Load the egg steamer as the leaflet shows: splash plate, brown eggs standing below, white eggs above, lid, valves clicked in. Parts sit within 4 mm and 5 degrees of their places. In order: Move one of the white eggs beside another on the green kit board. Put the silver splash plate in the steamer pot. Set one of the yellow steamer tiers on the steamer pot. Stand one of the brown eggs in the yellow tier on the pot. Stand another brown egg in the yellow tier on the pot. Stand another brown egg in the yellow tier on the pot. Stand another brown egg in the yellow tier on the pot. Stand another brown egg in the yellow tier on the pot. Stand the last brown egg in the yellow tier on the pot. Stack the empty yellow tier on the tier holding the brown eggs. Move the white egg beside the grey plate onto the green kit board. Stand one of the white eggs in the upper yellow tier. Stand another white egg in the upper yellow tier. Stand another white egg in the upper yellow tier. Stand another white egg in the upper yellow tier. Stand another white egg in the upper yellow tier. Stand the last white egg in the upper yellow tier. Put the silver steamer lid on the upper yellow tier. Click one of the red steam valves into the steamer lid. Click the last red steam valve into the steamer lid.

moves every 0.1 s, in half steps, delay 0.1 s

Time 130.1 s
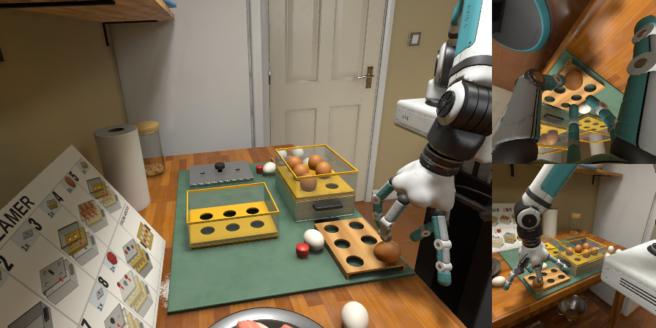C522 R570588377477595520404475509046t500466646i612464629m517524646r482524646l387463629e617449421

R504494498507508509500t500501500m500499500r501500500
R504494498507508509500t500504498i497501503m497496498r503496498l503501502
R504494496507506509500t500499500i500500501m501500500r500501500l500500499
R504494498507506507500t500501500l499500499
R504494498507508507500t500500501
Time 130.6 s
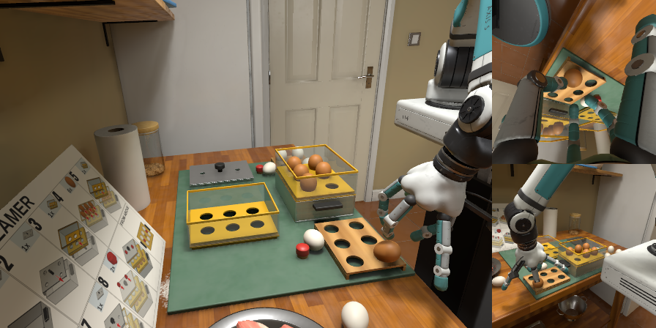C522 R571586377471592528407467514043t500469646i613464629m517523646r483523646l388464630e618451418

R504496498509508509500l499500500
R504496498509508509500i501499499m500501500
R504494496507508509500
R506494499507508509500
R504494498507506509500
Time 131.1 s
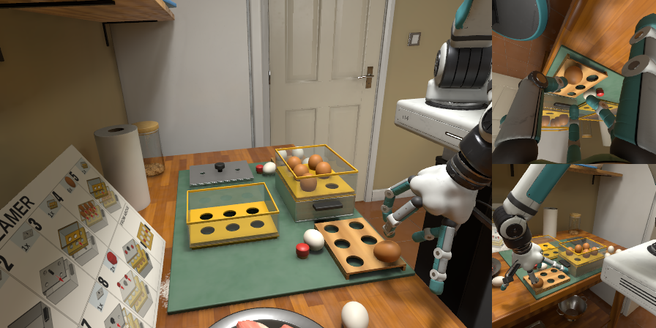C522 R572585376467586538411458518044t500470646i613463629m518524646r482525646l387464629e619454413

R504494498507506509500
R504496498507508509500
R504496498507508509500
R504496498507508509500
R504494498507508509500
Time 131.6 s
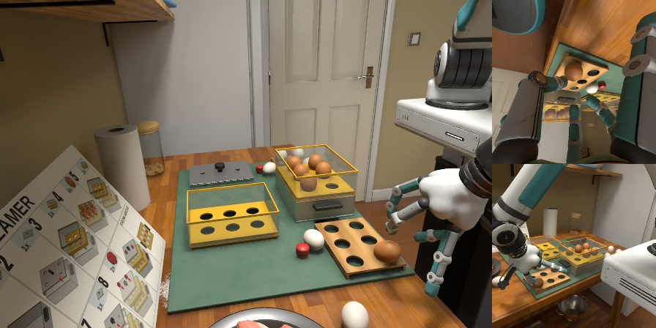C522 R573584375463581546416449521044t500470646i613463629m518524646r482525646l387464629e620457409

R502502502507506507500
R499516506506504505500
R497518508504504504500
R497512506
R500506504
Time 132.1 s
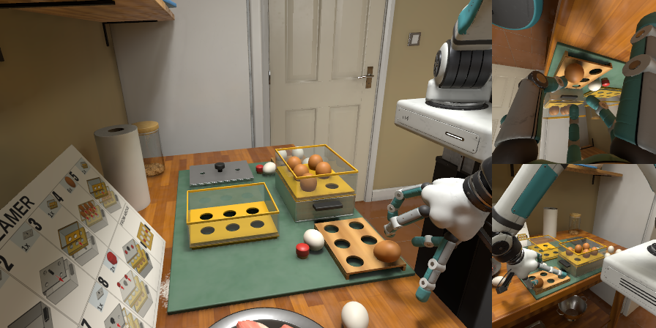C522 R572587375462576552420445522044t500470646i613463629m518524646r482525646l387464629e619461405

hold
hold
hold
R497510506496500498500
R493522509495500494500
R489532513495500494500
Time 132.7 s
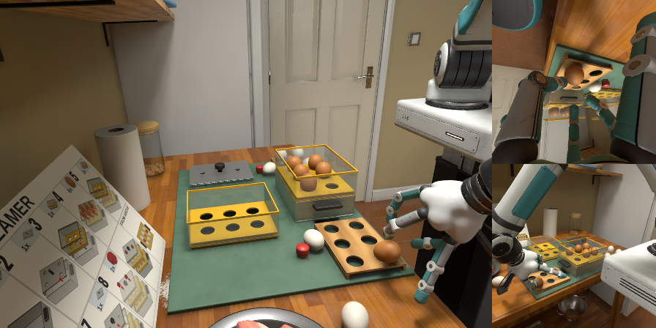C522 R572590376463578550419446523044t500470646i613463629m518524646r482525646l387464629e618461405

R489536513494500495500
R493532511
R497524510
R499514506
hold
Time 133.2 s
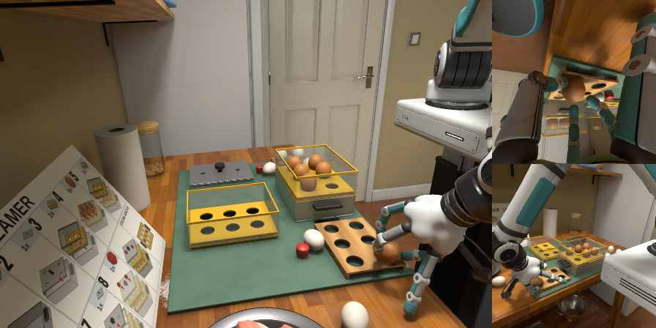C522 R569598379465580548417449524044t500470646i613463629m518524646r482525646l387464629e615465403

hold
Rt500500501m499499500r501499500
Rt500504500m497496500r503496500
Rt500507500m495494500r505493500
Rt500510500m494492500r506491500
Rt500502500m500500499r507490500
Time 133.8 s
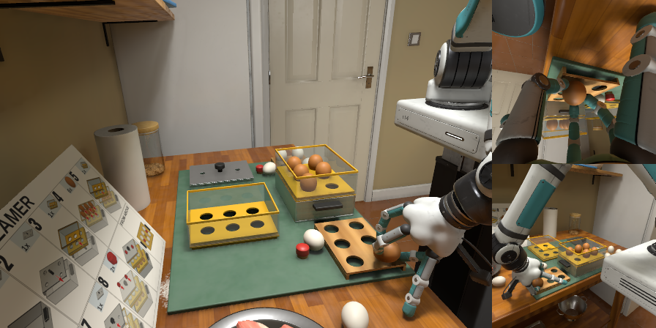C522 R569598378465580548417449524036t500474647i613463629m515521648r485521647l387464629e615465403

Rt500503498i499500501m498497498r502497498
Rt500508495i497501503m495494496r504495495l503501503
Rt500512493i493502506m493491495r505493493l506502506
Rt500508496i492503507m495494497r503495496l508502506
Rt500507497m496494497l507502506
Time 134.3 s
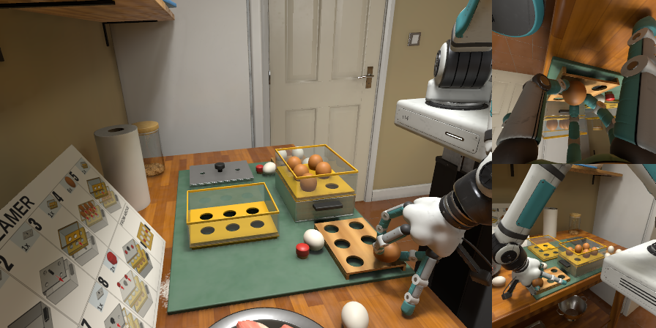C522 R569598378465580548417449524035t500475646i607465634m515521647r486520646l393465634e615465403

Ri494502505r504495497l506502505
Ri494502505l506502504
hold
R502496502
R502480502l505502503
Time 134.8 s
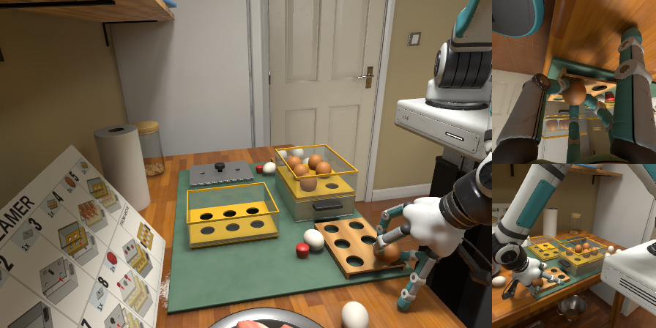C522 R569598378465580548417449524035t500474646i600467640m515521646r486520646l401468640e615465403

R502462504500498498500l507502504
R498446518497496492500
R491434537491494485500
R483426557488490479500l503501501
R478426570486486473500t500509496m495493497r505494497l503501501
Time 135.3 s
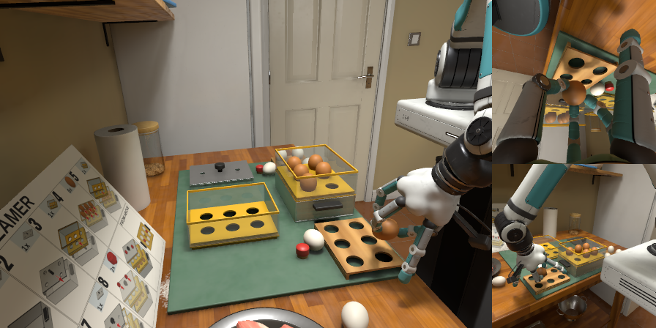C522 R567583385471586542411460522035t500474646i600468640m515521646r486520646l408470644e617451418

R477426576484484471500t500510495m494492496l503501501
R477428576484484471500t500511495r505493496
R477436576484484473500
R475448576484484473500
R475460580484484473500
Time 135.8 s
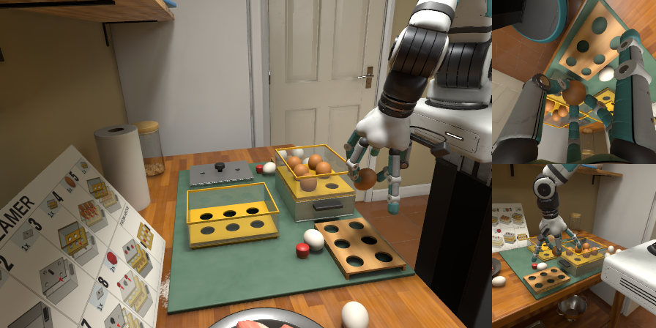C522 R561566406492597524401489512034t500475646i600468640m515521646r486520646l411471645e622438445

R475470582482484472500
R475482582480484474500
R475492584480482476500
R475502584478482476500
R475512578478482478500
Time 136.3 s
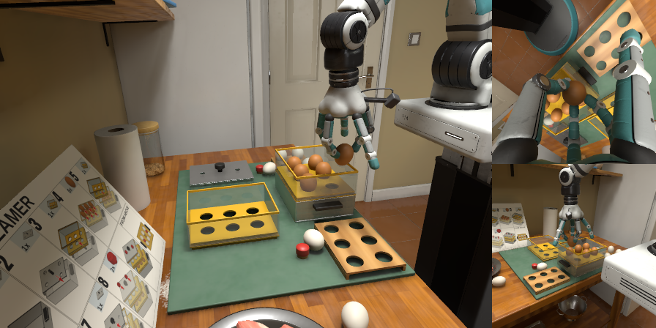C522 R555562428514599504401514495034t500475646i600468640m515521646r486520646l411471645e620437455

R481538559484484481500
R491560537487488485500
R498560518493494493500
R503546506498498498500
R506526503
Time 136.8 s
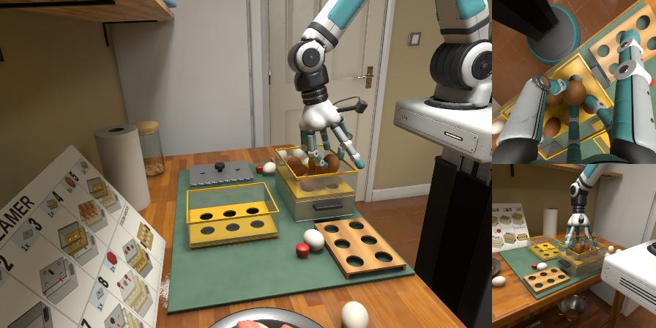C522 R552576436526596495404525484034t500475646i600468640m515521646r486520646l411471645e605442456

R504512502t500508496m495493496r505495497
R504502502500500502500t500507497m496493497r504496498
Rm496494497
hold
hold
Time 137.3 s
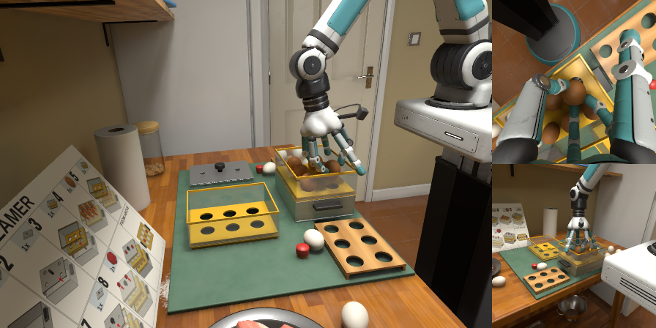C522 R553577436525597495404524484035t500475646i600468640m515521646r486520646l411471645e605442456

R502510500498500502500
R504520500494500501500
R504522502494500501500
R504520502496500502500
R504518500
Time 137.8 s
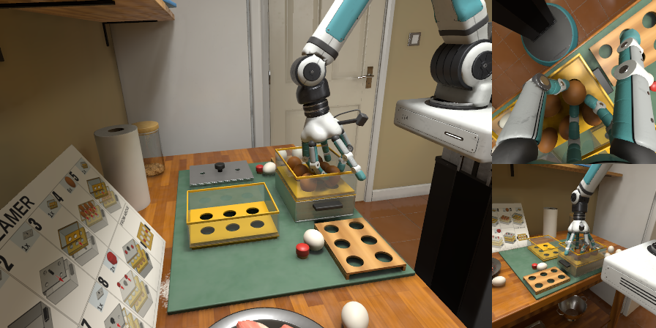C522 R553582436524597492404523483035t500475646i600468640m515521647r486520646l411471645e602444456

R504514500t500505498m497495498r503497498
R502508502t500502499m499498499r501499499
Rt500499500m500501500r500501500
Rm500501500r499501500
Rm500501500r499501500
Rt500499500m501501500r499501500
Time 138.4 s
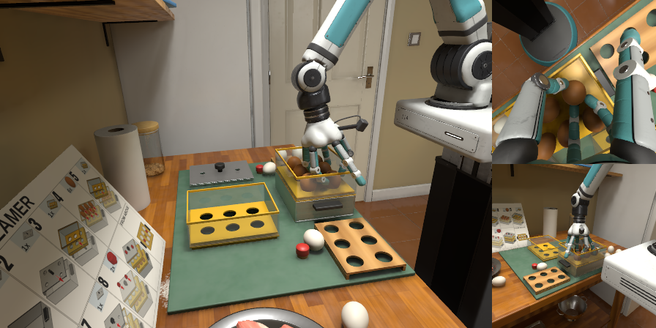C522 R553585436524597491404523483038t500472647i600468640m516522647r485521646l411471645e600445455

Rt500498500m502502500r499502500
Rm501502500r499502500
Rt500499499
hold
Ri506498495r499501500l489497494
Rt500500501i507498495l487496492
Rt500500501i508498494l488496493
Rl492497495
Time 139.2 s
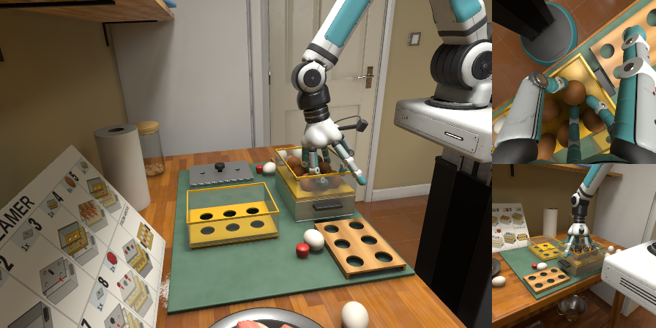C522 R553585436524597491404523483043t500471646i606466635m517524647r483524646l400468639e600445455

Ri502499498
R502496502
R500482502
R498466504i504499497l497499497
R498452504i504499497l494498496
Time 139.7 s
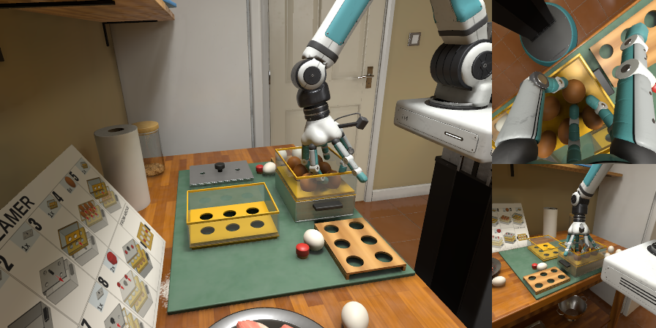C522 R553580436524597491404523483043t500471647i606465635m517524647r483524646l394466635e603443456

R498444504l493498495
R498448504t500499500i504499497
R498460504i504499496r499500500l498499498
R500478502l499500499
Ri504499496l497499497
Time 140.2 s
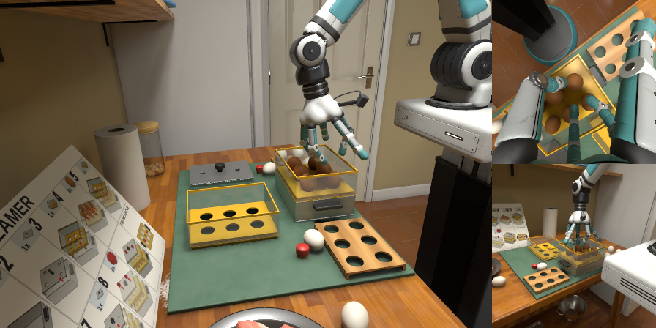C522 R552570436524597491404522483044t500470647i609465633m517524647r482524646l390464632e610440458

Ri504499496
hold
Ri502499498m501501500r500501500
Rt500492503i499500501m505507503r495507503l502501502
Rt500472506i490503507m517523506r484523506l511504509
Rt500455503i482506511m528538502r472538503l520507513
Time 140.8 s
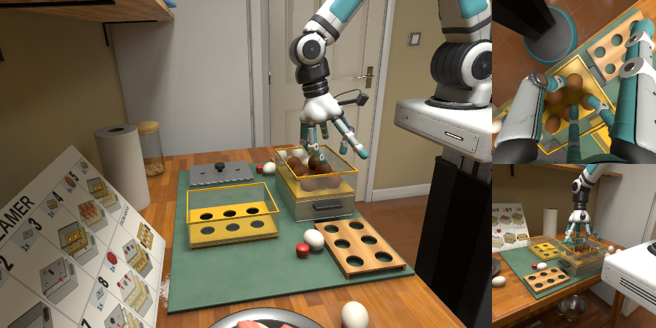C522 R552570436524597491404523483063t500460650i607466635m523532650r477532650l391465633e610440458

Rt500454498i479506512m529541497r471541497l522507513
Rt500465494m521529494r479529494l516505508
Ri492502504
hold
Rt500498499
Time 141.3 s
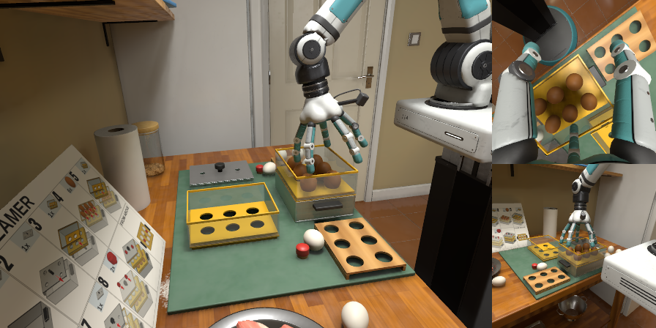C522 R552570436524597491404523483158t500409647i586472647m552572647r448572647l413472646e610440458

R502496502t500506500i498501500m499499500r501499500l503501500
R498488500500494502500t500511500i495502500m497496500r503496500l506502500
R492478497500488502500t500512500i492503500m495493500r505493500l508503500
R489478493498486502500t500510500i490503500m494492500r506492500l509503500
R483482490498484504500t500507500i490503500m494492500r506491500l510503500
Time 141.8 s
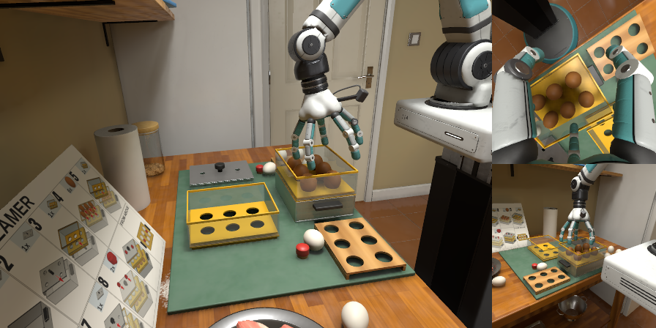C522 R550566435524597493405521476144t500422647i577475647m547565647r453565647l423475647e611440457

R479488490500482504500t500505500i490503500m494492500r506491500l510503500
R479494490500482504500t500504500i490503500m494491500r506491500l510503500
R479496488500482504500t500504500i490504500m494491500r507491500l511503500
R477496488500482504500t500505500i490504500m494491500r507491500l511503500
R477498488500482504500t500507500i490504500m494491500r507491500l511504500
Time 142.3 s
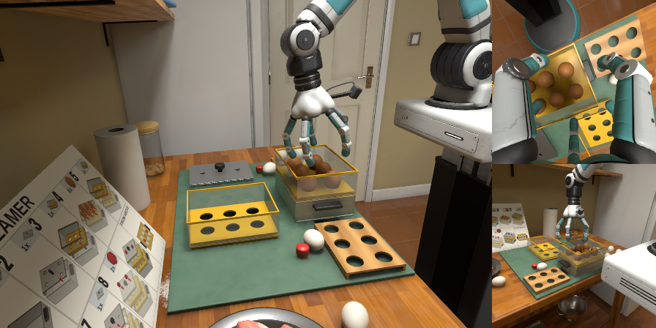C522 R543565432521598496410518460117t500430647i562480647m538553647r462552647l438480647e608441455

R477498488500482504500t500508500i489503500m493491500r507491500l511504500
R477498488500482504500t500508500i489503500m493491500r507491500l511504500
R477498488500482504500t500508500i489503500m493491500r507490500l511504500
R477498488500482504500t500508500i489504500m493491500r507490500l511503500
R477498488500482504500t500509500i489504500m493491500r507490500l511503500
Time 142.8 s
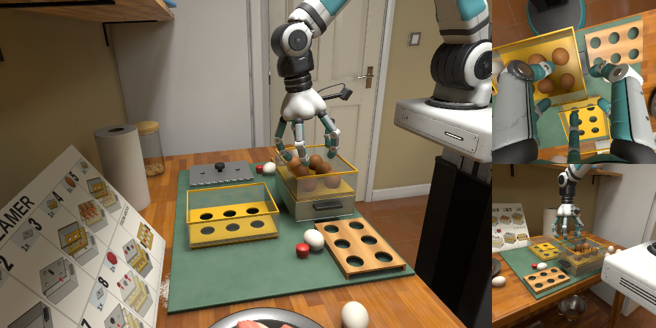C522 R536565428518598500418515445086t500443647i547485647m529540647r472538647l454485647e604443453

R477498488500482504500t500510500i489504500m493490500r507490500l512504500
R477498488500482504500t500510500i488504500m493490500r507490500l512504500
R477498488500482504500t500511500i488504500m493490500r507490500l512504500
R477500488500482504500t500511500i492502500m496495500r503495500l506502500
R477500488500482504500t500511499i494502499m496495499r503495499l505502499
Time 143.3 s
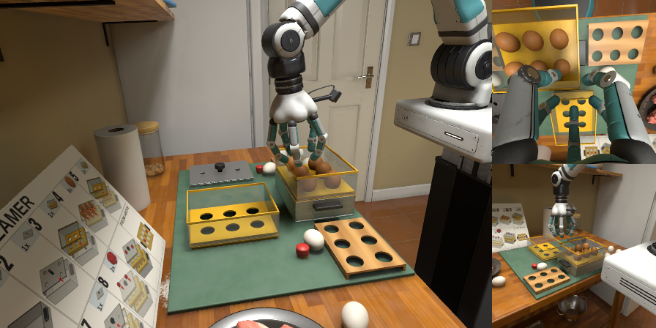C522 R529565424515599503429513431054t500459647i530490647m519526647r482525647l470490647e600446450

R477500488500482504500t500511499i496501499m497496499l504501499
R479500488500482502500t500506500l503501500
R477500488500482502500t500505500m499498500r501499500
R477504488500482504500t500505500
R477504488500482504500t500503499i496501499m498496499r503497499l504501499
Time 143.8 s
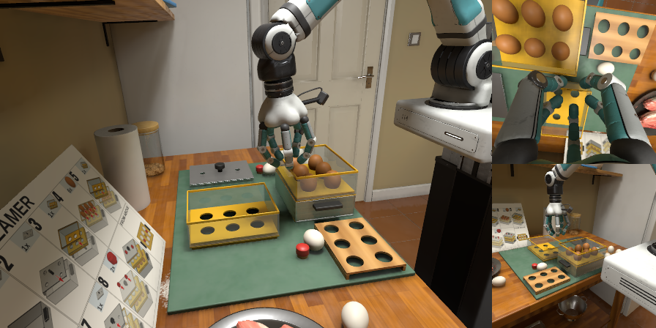C522 R522566420512599505442511419041t500470647i527491646m516523647r483522646l473491647e595449447

R477506488502482502500t500501500i499500500m500499500r501500500l501500500
R477508488502482502500t500501500m500501500
R477508488500482502500l498500500
R479506488502482502500r499501500
R479508488502482502500l499500500
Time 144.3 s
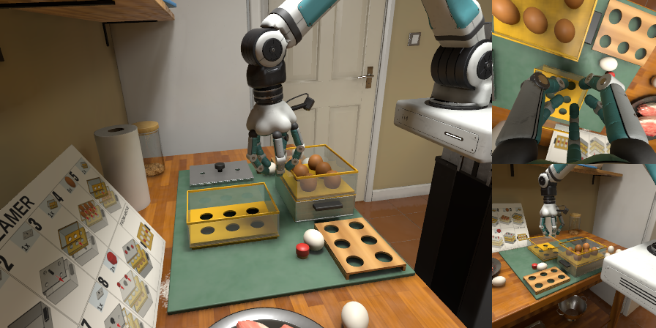C522 R515568416509599509457512411039t500472646i526491646m516523646r485522646l474492646e591453443

R477510488502482502500
R477512490502482502500
R477510488502480502500
R479510488502480502500
R479510488502482502500
